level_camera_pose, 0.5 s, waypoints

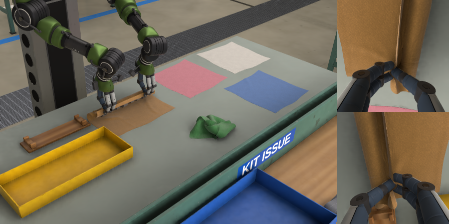R -225 879 1368, 5 100 -5, 68 -7 -73, 0, tips 0 -5 145, 12 7 146, -12 6 147. L -76 879 1507, 5 100 -5, -68 7 73, 0, tips 0 5 145, 12 -6 147, -12 -5 147. Base. Camera 1724, 1 54 84, 100 -2 0
R444720592505600495568493427000t500500500i500500500m500500500 L481720627505600495432507573000t500500500i500500500m500500500 B500500500

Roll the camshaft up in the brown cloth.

R444720591505600495568493427028t500481501i500515500m500517500 L482720626505600495432507573028t500519500i500484499m500482500
